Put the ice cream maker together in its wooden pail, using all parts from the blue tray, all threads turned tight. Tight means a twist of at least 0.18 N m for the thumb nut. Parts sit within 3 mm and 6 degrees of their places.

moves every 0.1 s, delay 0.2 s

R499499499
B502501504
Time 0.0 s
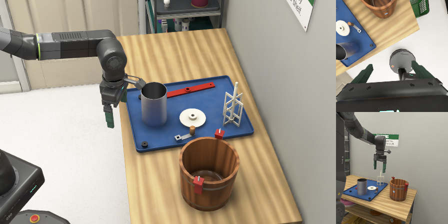C545 R460763510500600500473500404110e372678498

B508505513
R500500500 B516510526
B524515540
B530519552
B536523561
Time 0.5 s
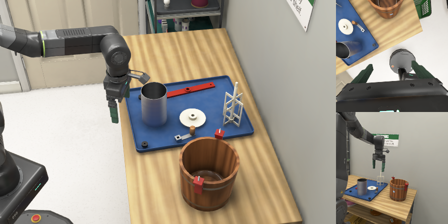C545 R465763519500600500480500402110e379678501

B540526568
B542528573
B543529575
B543529575
B542528573
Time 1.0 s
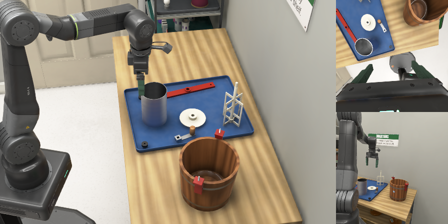C545 R481763556500600500505500400110e401678516

B539526568
B535523561
B530519552
B524515540
B516510527
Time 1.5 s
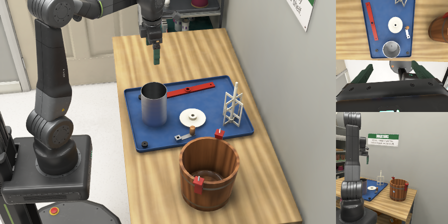C545 R486763594500600500529500404110e419678536

B508505514
hold
hold
hold
hold
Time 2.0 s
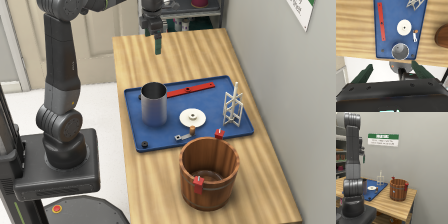C545 R486763601500600500534500406110e421678540

hold
hold
R500500498500500500495
R500504496500501500500
R499510493500503500482
R499520486500506500500
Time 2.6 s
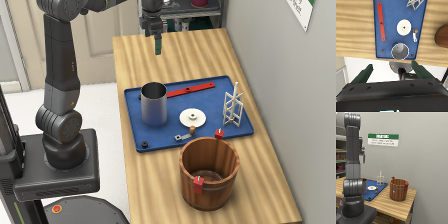C545 R486763601500600500534500406110e422678541

R500529480500508500474
R500540473500511500500
R500548469500513500476
R500552467500514500500
R500551467500514500485
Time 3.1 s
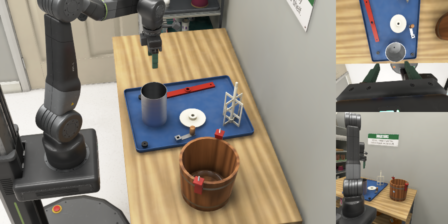C545 R486779592500600500519500402059e422678540

R500544471500513500500
R499535477500510499495
R499523484500507499500
R499513490500504500500
R500505495
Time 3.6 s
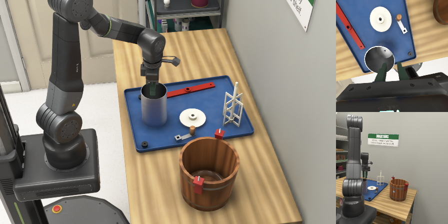C545 R486804576500600500496500400029e429680543

hold
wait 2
R500500500
hold
R500502500
R499504500
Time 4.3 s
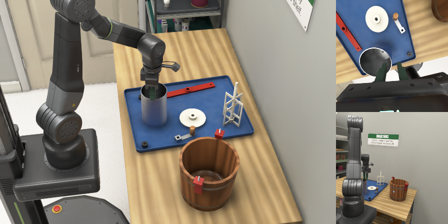C545 R486805575500600500495500400029e430680543

R499505500
R500505499
R500505499
R500505500
R499505500
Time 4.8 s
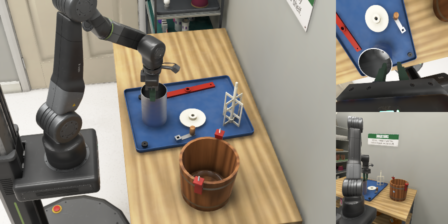C545 R486807576500600500495500400029e432681545

R499505500
R500505499
R500506499
R500506499
R499505500
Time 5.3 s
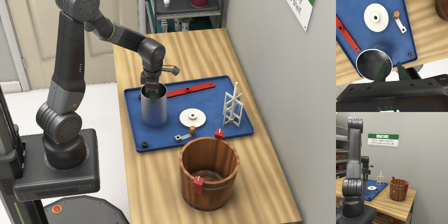C545 R486810576500600500495500400029e433682546

R499505499
R499505499
R500505499
R500505499
R500506499
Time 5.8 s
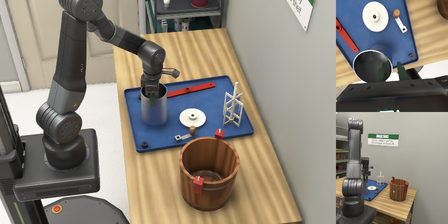C545 R486813576500600500495500400029e435683548

R499505499
R499505500
R500504500
hold
R500500499
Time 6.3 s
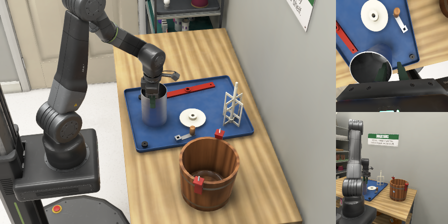C545 R486817576499600500495500400029e437684551

R499500499501500499471
hold
R499499499500500500500
hold
hold
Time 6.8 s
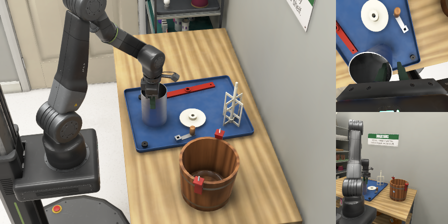C545 R486817576500600500495500400028e437684550

hold
hold
hold
R500495498
R501488496
R504477492501501500500
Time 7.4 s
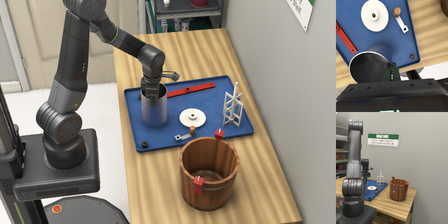C545 R486817576500600500495500400002e437684551

R507469486502502499500
R512461475502503499500
R515460467502504499500
R518462463502504499500
R519465461501504499500
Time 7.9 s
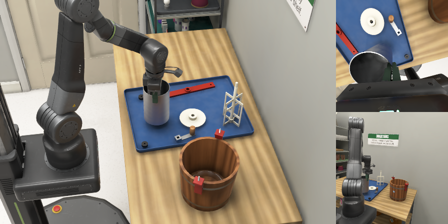C545 R489806569499600499492498400002e432680542

R520466461501504499500
R520466461502504499500
R520466461502504499500
R520466460501505499500
R520468459501505499500
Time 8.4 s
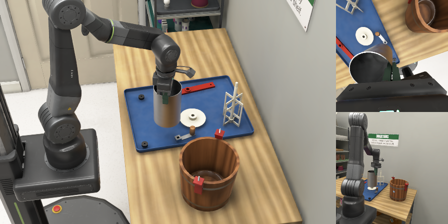C545 R501786547499600499484499401002e425677529

R521470458501505499500
R522474456501505499500
R523478455501505499500
R523482454501505499500
R523486453501505499500
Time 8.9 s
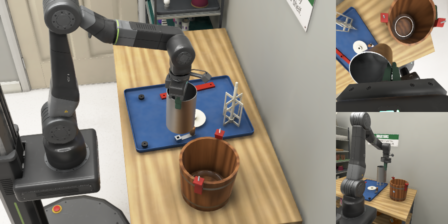C545 R512772524499600499476499403002e428677524

R524491452501505499500
R524496453501505499500
R521505457501505499500
R517514464501504499500
R512528474501503499500
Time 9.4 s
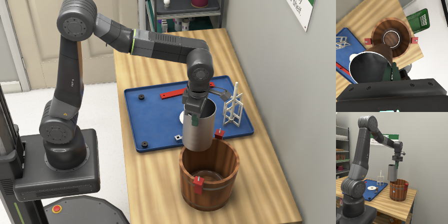C545 R525768499499600499467499406002e441681519

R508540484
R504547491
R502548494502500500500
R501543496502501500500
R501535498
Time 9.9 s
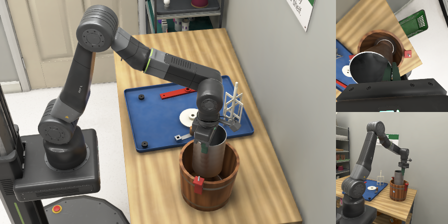C545 R530789487500600499463499407002e455686514

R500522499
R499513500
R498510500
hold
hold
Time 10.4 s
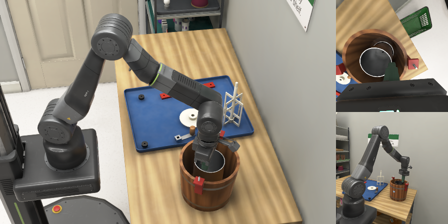C545 R531803485500600500462500407000e461690513

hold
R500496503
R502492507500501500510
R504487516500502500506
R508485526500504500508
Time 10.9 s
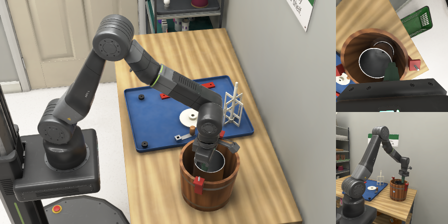C545 R532803487500600500462500408000e461690513

R512483538500505500500
R516481547500506500500
R518481553500507500500
R519484556500508500513
R519489557500508500500
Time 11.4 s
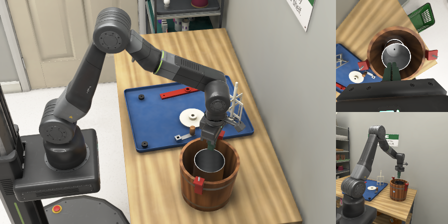C545 R538795504500600500454500411005e460689520

R520493557501508499504
R520497557501507499500
R520499558500507500505
R520500558500508500500
R520500558501508500504
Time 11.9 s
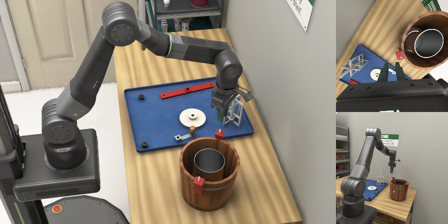C545 R549791535500600500442500419024e464692532

R520499557501508499500
R519500557500508499504
R519500555500507500500
R518500552501507500500
R515501543501506500500
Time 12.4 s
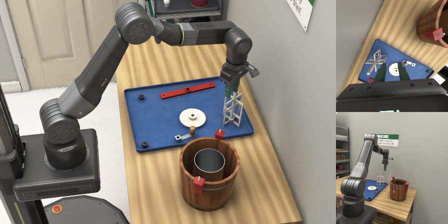C545 R562791570500600499429499429032e475705550

R511503533501504499503
R507505520500503499500
R503505511
R501502503501501500500
R500500500
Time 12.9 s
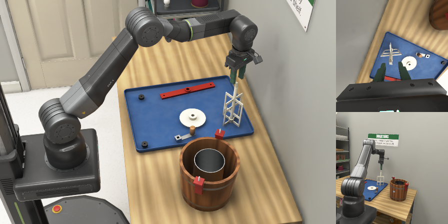C545 R568793586500600499424500435035e481714559

hold
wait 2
R499499498
R498499497
hold
R499498499
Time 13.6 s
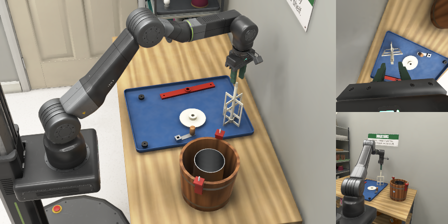C545 R568793586500600500424500435035e481714559

hold
R499499499
hold
R499501499
R500503499
R500505499
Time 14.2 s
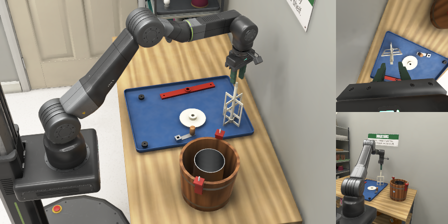C545 R568793586500600500424500435035e481714559

R499505499
R499504499
R499504500
R499505500
R499505499
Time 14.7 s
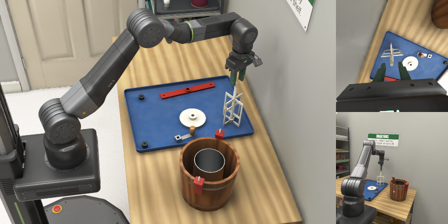C545 R568796586500600500424500435035e481715559

R499504499
R499504499
R499504499
R499505499
R499504499
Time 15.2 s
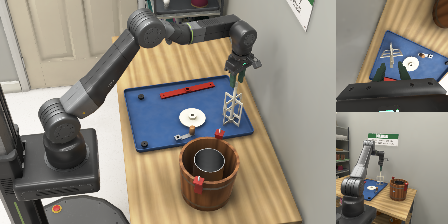C545 R568799586500600500424500435035e482715560

R499503499
hold
R499500499
R500500499500500500465
hold
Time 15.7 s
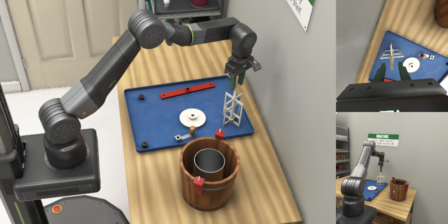C545 R568801586500600500424500435035e482716560

R499499499
hold
hold
hold
hold
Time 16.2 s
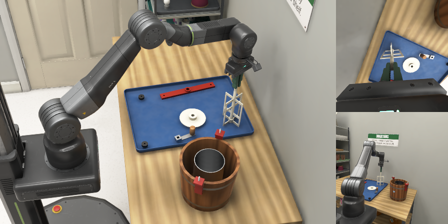C545 R568801586500600500424500435008e483716560

hold
R499494498
R498487497500499500500
R496477492
R494468486500498500500
R491459476500496500500
R488453469500495500500
R486451463500494500500
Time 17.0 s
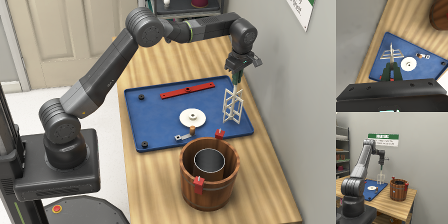C545 R566791582500600500425500433008e478709555

R485451460500494500500
R485451459500494500500
R484452459499494500500
R484453459499494500500
R484454458500493500500
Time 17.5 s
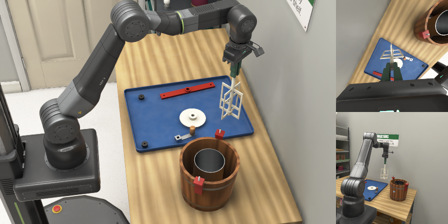C545 R559765561500600500433500426008e467696543

R483459453500493500500
R481466449500493500500
R479476445500492500500
R478485442500491500500
R479494443499491500500
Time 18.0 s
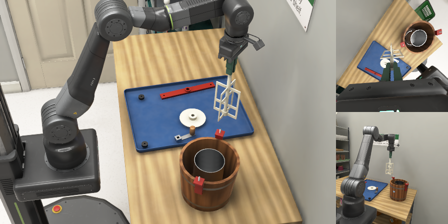C545 R550744536500600500444500417008e456687531

R480499447499492500500
R483502457499493501500
R487504467500495501500
R491509476500496500500
R492513481500497499500
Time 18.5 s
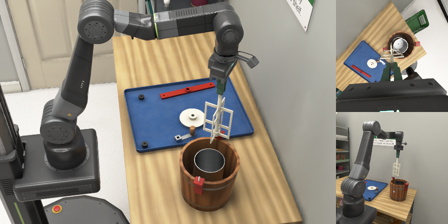C545 R540742509500600500457500410008e448683522

R492519482499497500500
R492523482499497500500
R494520487500498500500
R496513494
R498506499
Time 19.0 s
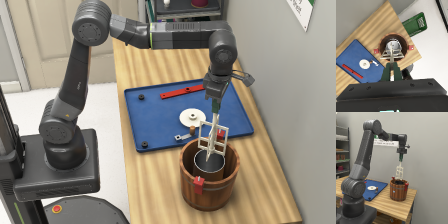C545 R536752498500600500462500408008e446683519

hold
R499499500
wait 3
R498499501
R498499502
hold
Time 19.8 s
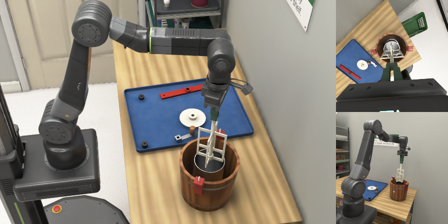C545 R536755498500600500462500407008e447683519

hold
hold
R499503500
R500509499
R500515499
R499520500
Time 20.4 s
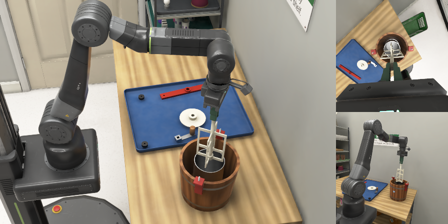C545 R536756498500600500462500407008e447683519

R498527500
R498534500
R499539500
R499541501
R499541501
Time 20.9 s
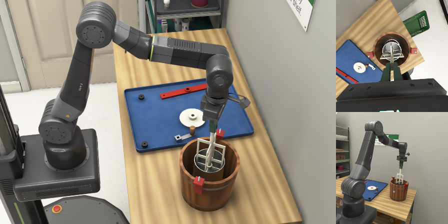C545 R536770498500600500462500407008e450684519

R498539500
R499533500
R499526500
R498518500
R498512500
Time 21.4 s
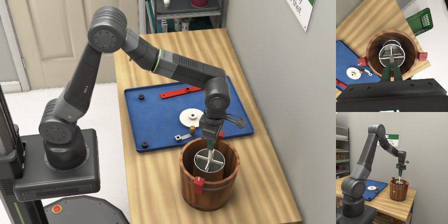C545 R536793498500600500462500407008e458688518

R499509500
R499507501
R499503501
R499500500
hold
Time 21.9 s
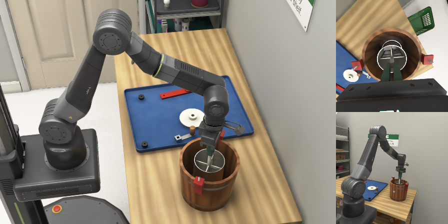C545 R536797498500600500462500407008e460689518

hold
R499500500500500500524
hold
hold
hold
hold
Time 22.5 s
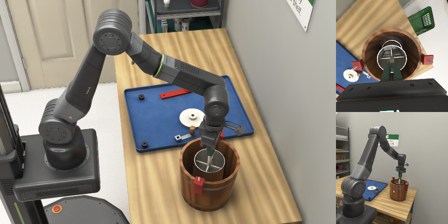C545 R536797498500600500462500407009e461689518

hold
R499498501
R499494501
R499489501
R499480503
R498474506500500500503
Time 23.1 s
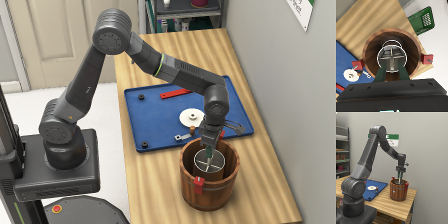C545 R536796498500600500462500407032e460689518

R497479512
R497488520500500500505
R497498530
R495505538500500500504
R494513547
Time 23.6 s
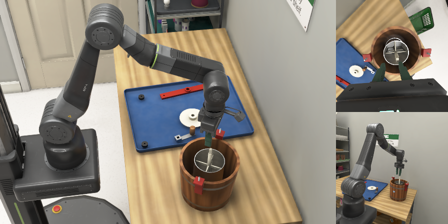C545 R536787504500600500462500408037e455686520

R493520553500500500504
R493526555
R494529553500500500504
R494531552
R494532552501500499503
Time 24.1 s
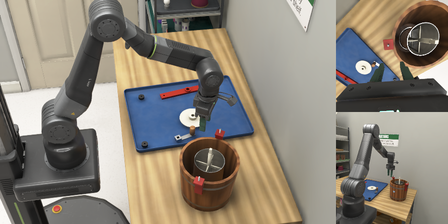C545 R533799534499600499462499407049e457688533

R493533552
R493533551501500500504
R494533551
R494533550500500500503
R494533549
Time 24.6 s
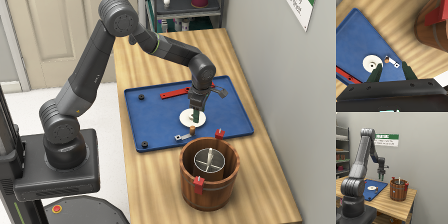C545 R530815559500600499462499407056e462693545

R494532546
R495528538
R497523529501500499503
R497520519
R498519511
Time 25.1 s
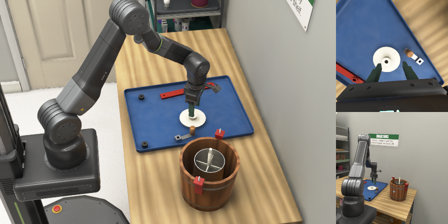C545 R528832583500600499462499407062e468704562

R499516505
R500511502
R499505500
R499501499
hold
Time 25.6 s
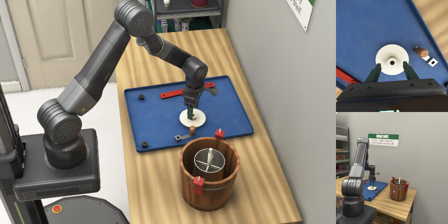C545 R527841588500600499462500408062e472711568

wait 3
R500499498
hold
R500499498
hold
hold
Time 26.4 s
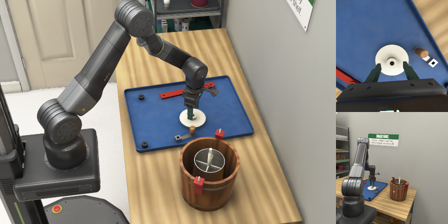C545 R527841588500600500462500408062e472711568

hold
R499501499
R499503499
R499504499
R499504499
R499504499
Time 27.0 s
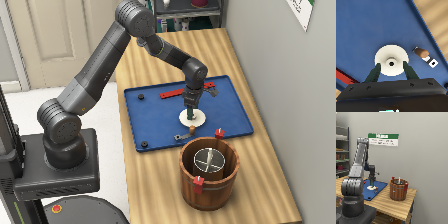C545 R527843588500600500462500408062e473711568

R499504499
R499504499
R499504499
R499504500
R500504500
